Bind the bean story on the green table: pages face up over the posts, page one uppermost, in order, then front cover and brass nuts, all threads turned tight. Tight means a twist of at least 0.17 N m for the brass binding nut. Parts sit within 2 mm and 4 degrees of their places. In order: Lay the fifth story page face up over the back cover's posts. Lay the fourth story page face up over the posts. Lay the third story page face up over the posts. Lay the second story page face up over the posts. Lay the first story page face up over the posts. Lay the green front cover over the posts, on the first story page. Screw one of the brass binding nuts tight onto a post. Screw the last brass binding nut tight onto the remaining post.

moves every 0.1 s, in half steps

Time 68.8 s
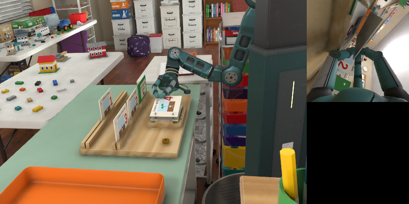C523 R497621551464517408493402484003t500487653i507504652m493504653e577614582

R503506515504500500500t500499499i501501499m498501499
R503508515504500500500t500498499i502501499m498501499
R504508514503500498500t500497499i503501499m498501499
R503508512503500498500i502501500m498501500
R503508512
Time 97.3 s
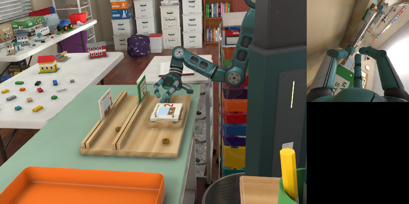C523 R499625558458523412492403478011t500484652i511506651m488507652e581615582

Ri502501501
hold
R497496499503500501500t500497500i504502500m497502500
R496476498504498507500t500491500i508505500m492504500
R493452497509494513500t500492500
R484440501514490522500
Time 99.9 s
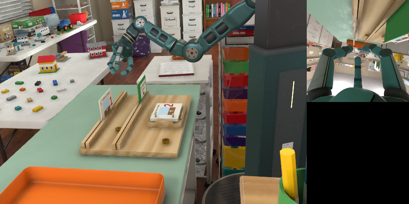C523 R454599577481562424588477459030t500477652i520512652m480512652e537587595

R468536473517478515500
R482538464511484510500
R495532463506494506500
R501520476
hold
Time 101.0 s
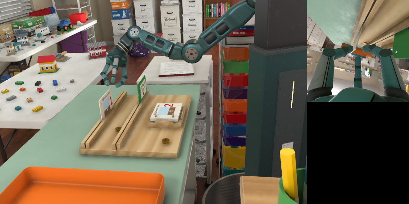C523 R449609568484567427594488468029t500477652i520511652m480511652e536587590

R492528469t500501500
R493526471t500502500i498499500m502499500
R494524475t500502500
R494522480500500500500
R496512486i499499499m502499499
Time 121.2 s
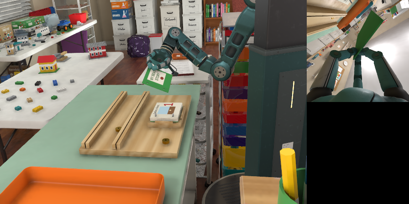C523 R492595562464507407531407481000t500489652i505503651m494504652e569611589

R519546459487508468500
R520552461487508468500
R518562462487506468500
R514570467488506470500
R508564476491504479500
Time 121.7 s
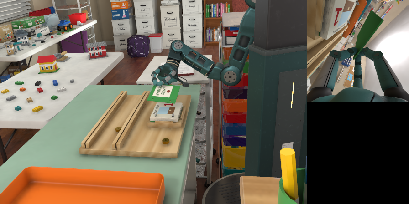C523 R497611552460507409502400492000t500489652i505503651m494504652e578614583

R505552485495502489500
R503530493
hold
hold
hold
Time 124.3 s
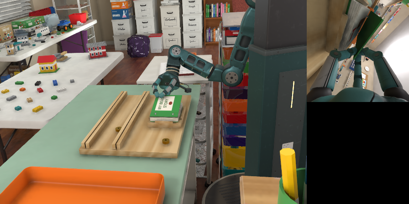C523 R497620550462520410491402482000t500489652i505503651m494504652e577614581

hold
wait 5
R501500502502500499500t500507496i492496495m508495495
R500500504504500500500t500501500i499500500m501500500
R502500506504500500500t500499500i501500500m499500500
R502502511504500500500t500499500i501501500m499501500
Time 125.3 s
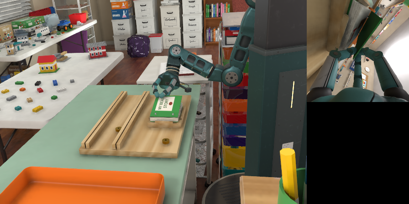C523 R498620550462522410491403480003t500487653i506504652m492504653e577614581

R503506515504500500500t500499499i502501499m498501499
R503508515504500500500t500498499i502501499m498501499
R504510514505500497500t500497499m498501499
R504508514i502501500m498501500
R503508512503500501500t500499500
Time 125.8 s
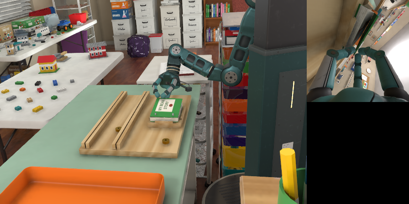C523 R498622554462526411489404476009t500483652i509505651m490506651e577614582

R503506512
R503504515t500501500
R503502515i501501500m499501500
R502500511t500502500i502501501
Ri503501501m498501501
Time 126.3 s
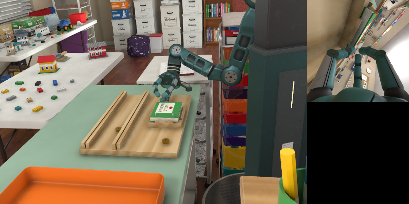C523 R499623558462527411490404475010t500484652i510506651m489507652e577614583

hold
hold
R489496502505494504500t500497500i504502500m497502500
R477494505510486508500t500492500i508505500m492504500
R467492500515480512500t500490500i509505500m491505500
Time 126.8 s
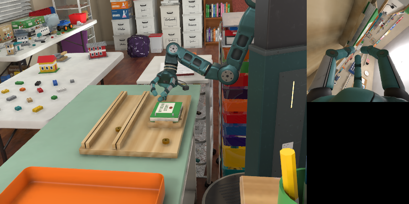C523 R496623558467529410495405470021t500480652i516509652m484509652e574613584

R464490492520476516500
R464488485522474516500
R464486481522474516500
R464488478522474516500
R466488477524476518500
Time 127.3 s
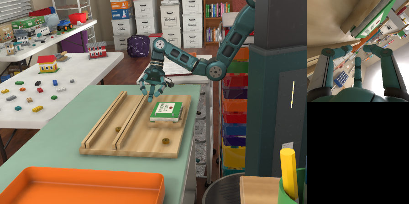C523 R487620554483544412519413454033t500475652i521512652m478512653e560607584

R467488474525476517500
R468488473524476515500
R467488471524476515500
R469488470524474515500
R469488470524474515500
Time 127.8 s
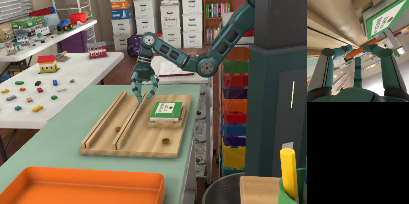C523 R479617546495561421542429443033t500475652i521512652m478513653e549601579

R469488470526476514500
R471490469526476514500
R472490468526476514500
R471490466526476514500
R472490468526476514500
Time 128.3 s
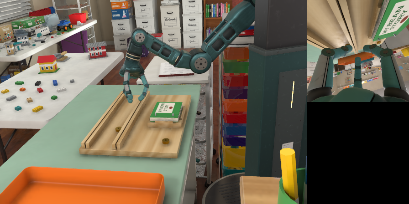C523 R471615538503578437564450441033t500475652i521512652m478513653e540593570

R472492468526476512500
R474494467526476512500
R474494467526474512500
R474494467526474512500
R475492469526476512500
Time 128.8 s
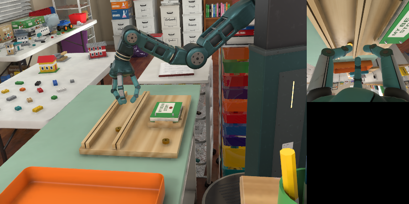C523 R464614531507591459581471449033t500475652i521512652m478513653e534584560

R477494467526476512500
R477498467526474512500
R477498467526474512500
R478500466526474512500
R478502466525474510500
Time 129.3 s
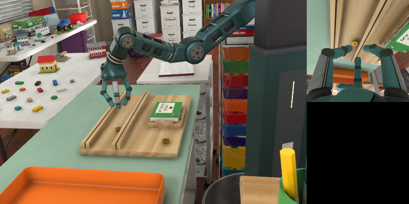C523 R458614523504599484593490465033t500475652i521512652m478513653e531576549

R481504467525474510500
R483506470523476509500
R487516473516484506500
R492522477509490503500
R496516486504496502500
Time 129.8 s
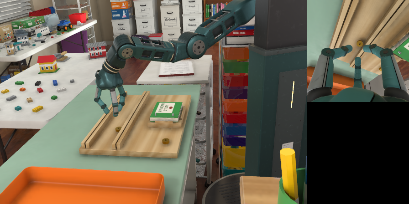C523 R454618516501600500598499480033t500475652i521512652m478513653e530569541

hold
R500498500
hold
hold
R500510500e500510500
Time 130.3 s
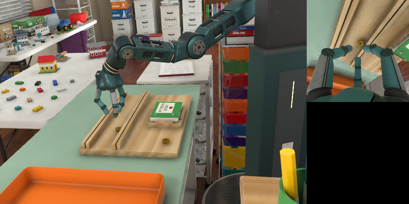C523 R454618516500600500598500480033t500475652i521512652m478513653e530569541

R500522500e500522500
R500528500e500530500
R500520500e500524500
hold
hold
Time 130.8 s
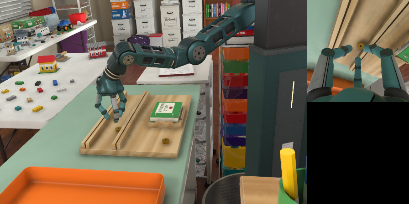C523 R454622516500600500598500480033t500475652i521512652m478513653e530574541

hold
hold
R499520503
R499538503503500501500
R501542502
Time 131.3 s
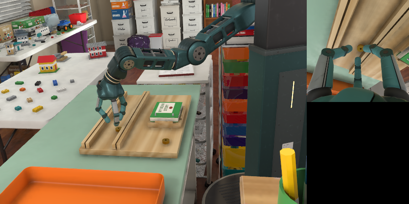C523 R454627516500600501598500480033t500475652i521512652m478513653e530575541

R502534499
R500530500
R500528500
R500518500
hold
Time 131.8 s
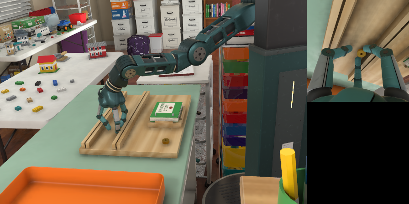C523 R454634516500600501598500480033t500475652i521512652m478512652e531575541

hold
Rt500503500i498499500m502499500
Rt500505500i496498500m504498500
hold
Rt500504500i496498500m504498500
Rt500501499i498499499m503498498
hold
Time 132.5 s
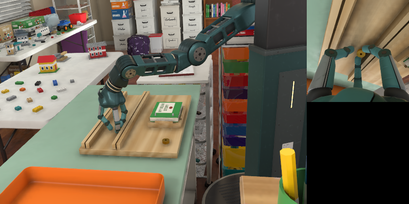C523 R454634516500600501598500480025t500481652i519511653m481511653e531575541

hold
Rm502499499
R498500501
R494500502
R489500502
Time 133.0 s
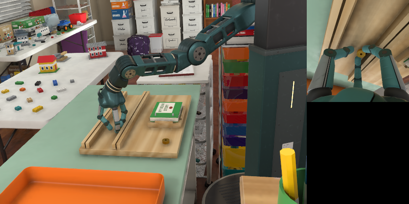C523 R454634516500600501598500480026t500480651i519511652m481511652e530574541

R485498503
R488500503
R492500503t500499501i499499500m501499500
Rt500497501i501501500m499501500
Rt500495501i502501500m497501500
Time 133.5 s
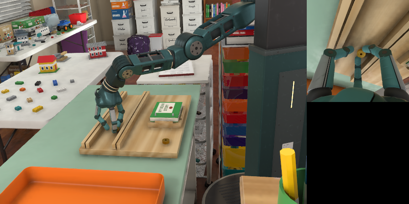C523 R451634517500600501598500480027t500479652i520511652m481511652e528570541

Ri502501500
Ri502501500
hold
hold
R504500500
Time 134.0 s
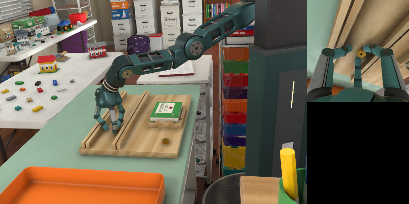C523 R451634517500600501598500480033t500475653i522513652m478512652e528570541

R508500497t500503500i498499500m502499500
R512502497t500503499i497498499m503498499
R511502498t500506498i493496497m507496497
Rt500501500i499500500m500500501
Rt500503499i497498499m502499499
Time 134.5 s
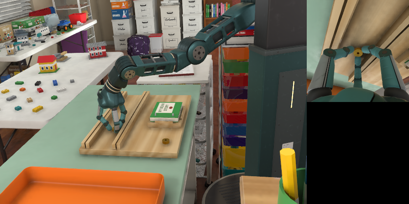C523 R453634516500600501598500480025t500479652i518510651m482511651e530574541

Rt500504499i496497499m504498499
Rt500507497i492495496m509495496
R500498500498500501500i492495496
Rt500505498
R503500501t500505498i493496497
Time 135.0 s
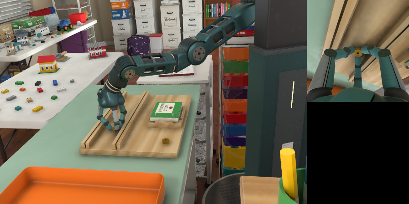C523 R453634516499600500598501480020t500482651i516509650m484509651e530575541

hold
R500500500
R500496500
R500490500
R500478500
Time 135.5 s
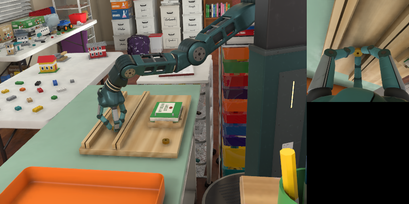C523 R453633516499600500598501480020t500482651i516509650m484509651e531575541

R500468500
R500458500
R500458500
R500472500
hold
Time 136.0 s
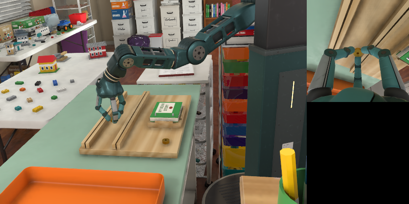C523 R453625516499600500598501480020t500482651i516509650m484509651e530574541

R501498502
hold
hold
R500498500
R500494500e499490498
R500484500e499480498
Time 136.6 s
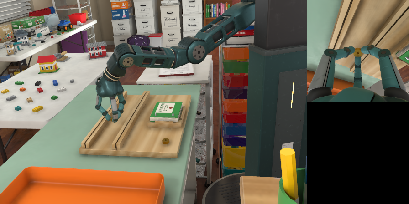C523 R453624516499600500598501480020t500482651i516509650m484509651e530574541

R500472500e499470498
R502462499e499462498
R502452499e499454498
R500444500e497450499
R500442500e497450499
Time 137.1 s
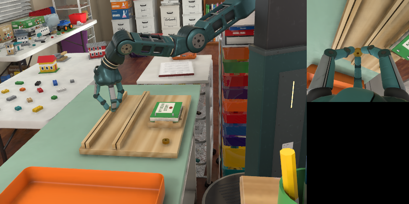C523 R453611516499600500598501480020t500482651i516509650m484509651e530563541

R501448502e497452499
R501452502e500452500
R501454502e500452500
R500454500e499452498
R500454500e499452498
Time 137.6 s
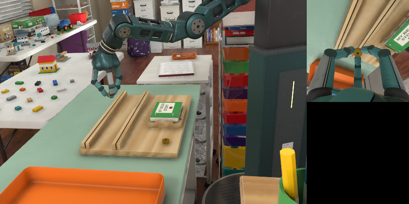C523 R453599516499600500598501480020t500482651i516509650m484509651e530551541

R500454500e499452498
R502452499e500452500
R502454499e500454500
R500454500e500454500
R501456502e498454501
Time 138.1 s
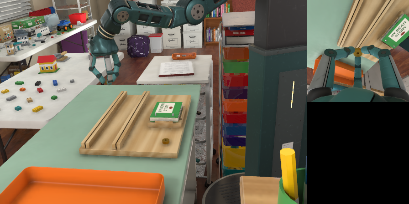C523 R453586516499600500598501480020t500482651i516509650m484509651e530538541

R501452502e498452501
R500454500e500452500
R500456500e500452500
R500464500e500454500
R500474500e500466500
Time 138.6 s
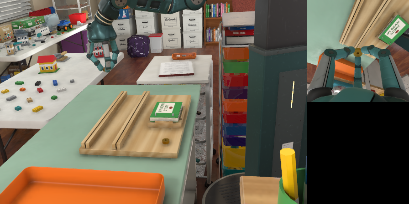C523 R453575516499600500598501480020t500482651i516509650m484509651e530526541

R500486500
hold
hold
R517488501500494500500
R539482501500488500500
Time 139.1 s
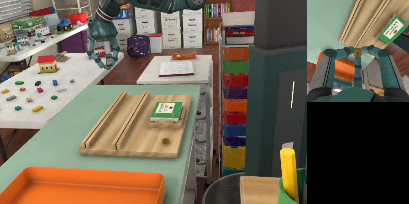C523 R455573516499600500598501482020t500482651i516509650m484509651e531526541

R566504503499480498500
R583532504499474498500
R589552505502474499500
R586560504502474499500
R583564504501476497500
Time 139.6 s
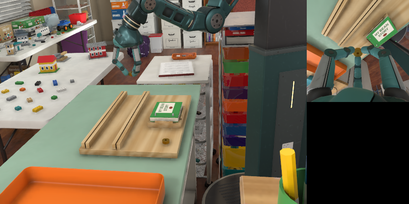C523 R477584517500600500600500505020t500482651i516509650m484509651e547548546

R581568505499478498500
R579570504499478498500
R576572503500480500500
R573574503500480500500i494496497m507495496
R570578502499480498500
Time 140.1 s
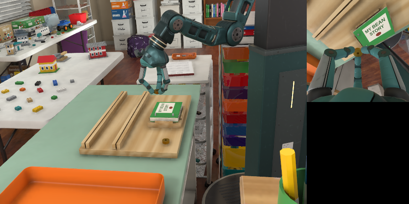C523 R497603518500600500597500524020t500482651i516509650m484509650e566563554

R564580504499482498500
R554576503500486500500
R539564501500490500500
R524550501
R510526501
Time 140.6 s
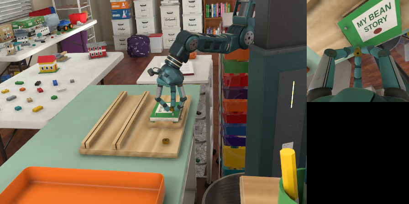C523 R508620519500600500594500533020t500482651i516509650m484509650e579569561

hold
R500500500i494496497m506495497
R500500500
hold
R500504500
R500508500
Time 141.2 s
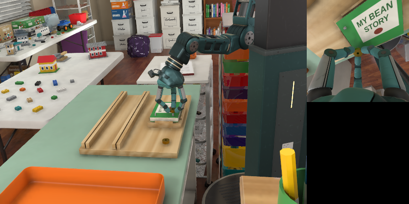C523 R508621518500600500594500533020t500482651i516509650m484509650e579569561

R501508502
R501508502
R500508500
R500506500i495495497m506495497
R500504500i495495497m506495497
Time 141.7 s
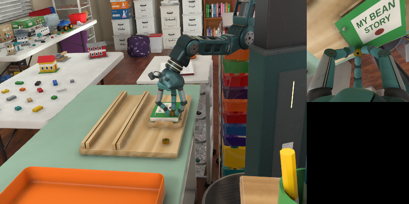C523 R508623519500600500594500533020t500482651i516509650m484509650e579569561

R500504500i495495498m506495497
Ri495495498m506495497
Ri494495497m506495497
Ri494495497m506495497
Ri494495497m506495497
R500500500500508500500i494495497m507495497
R502500499500544500500i494495497m507495497
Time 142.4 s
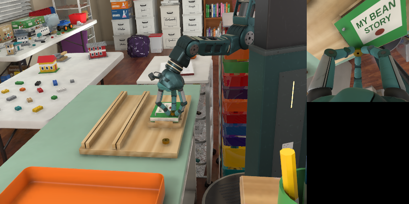C523 R508623519500600500595500531020t500482651i516509651m484509651e579569561

R502500499500584500500i494495497m507495497
R500500500500606500500i494495497m506495497
R499500498500614500500i495495497m506495497
R499500498500616500500i495495497m507495496
R499500498500614500500i495495497m506495496
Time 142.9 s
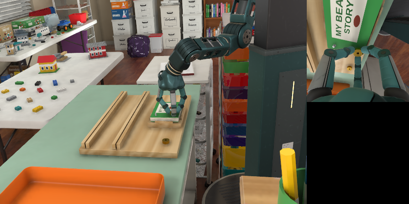C523 R508623519500600499583499444020t500482651i516509651m484509651e573565552

R499500498500614500500i494495497m506495496
R499500498502612499500t500504499i495496498m505496498
R499500498502582499500t500502499i498498499m502498499
R497498499500542500500t500499500i501500500m500500501
R500500500499480498500
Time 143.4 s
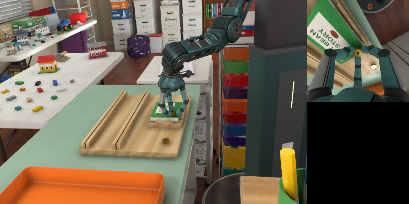C523 R508623519500600500518501402021t500481651i517510651m484509651e562557543

R500500500499422498500
R503500501499390498500t500501500
R501500502500386500500m501500499
R500500500498386501500i499499500
R500500500498386501500t500498501i501500501m499501500
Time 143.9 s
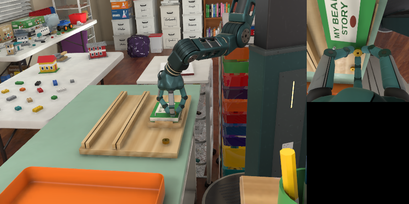C523 R508623518501600500588499452023t500480652i517510651m483510651e573566553

R500500500498386501500t500501500i499500500m502499500
R501500502500390500500t500504499i495497498m506497498
R501500502499418503500t500508497i491495496m510494496
R498502501499458503500
R500502500500520500500i493496497m508496497
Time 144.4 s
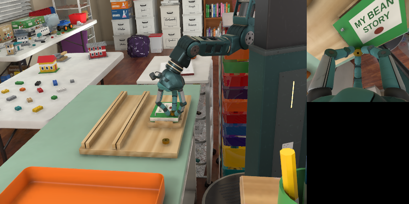C523 R508623518500600500596500529020t500482651i516509651m485509651e579569561

R501500502499574498500t500504499i495497498m506497498
R500502500500604500500
R500502500502612499500t500505498i494497498m507496497
R500500500502616499500t500506497i493496497m508495496
R500500500500616500500t500507497i492495496m509495495
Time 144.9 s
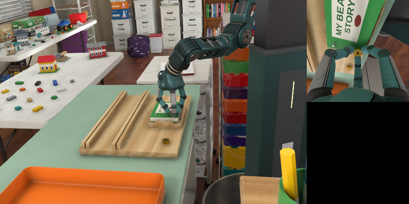C523 R508623518501600499584499446020t500481652i516509651m485509652e573565552

R500500500501616502500
R500500500502612499500t500506497i493496497m508495496
R500500500502586499500t500502499i497498499m503498499
R500500500502548499500t500499500i501500500m499500500
R500500500500484500500i501501500
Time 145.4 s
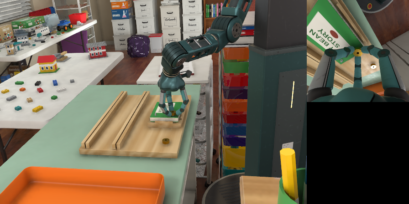C523 R508624518500600500517500402021t500481652i516509651m484509652e562557543

R500500500499426498500t500499500m499501500
R500500500500394500500
R500500500498386501500
R501500502498386501500
R501500502500386500500t500499501i500500501m500500501
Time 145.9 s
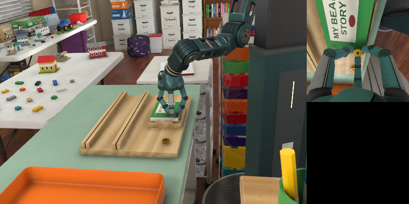C523 R508624518501600500586499450024t500479652i518510652m483510652e573566552

R501500502501386502500i497499501m503498501
R500500500498388501500
R498500501498414501500i496498500m504498500
R497500502499452503500t500504499i497498498m503498498
R498500501501514502500t500507497i493496496m507496496
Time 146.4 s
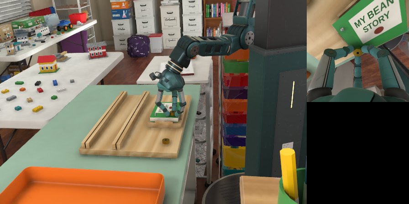C523 R508624518500600500596500529022t500479653i517510653m484509653e579569561

R501500502500570500500t500509496i489494494m511494494
R500500500500602500500i491495495
R498500501500612500500i491495495
R497498499500614500500i490494495
R500498500500616500500m511494494
